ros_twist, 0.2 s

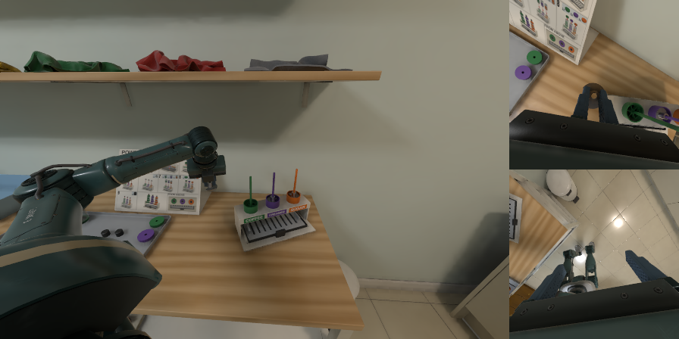R 404 -255 497, 0 0 -100, 0 -100 0, 110. L 446 477 239, 33 38 -87, 76 -65 0, 17. Base. Head 34 27. Camera 105 52 552, 74 50 -45, 56 -83 0

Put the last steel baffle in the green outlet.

right_twist: {linear: {x: 0.000, y: 0.000, z: 0.000}, angular: {x: 0.00, y: 0.00, z: 0.00}}
right_gripper: {position: 0.110}
left_twist: {linear: {x: 0.112, y: -0.180, z: 0.099}, angular: {x: -0.04, y: -0.01, z: -0.59}}
left_gripper: {position: 0.009}
cmd_vel: {linear: {x: 0.000, y: 0.000}, angular: {z: 0.00}}
head: {pan: 0.00, tilt: 0.00}
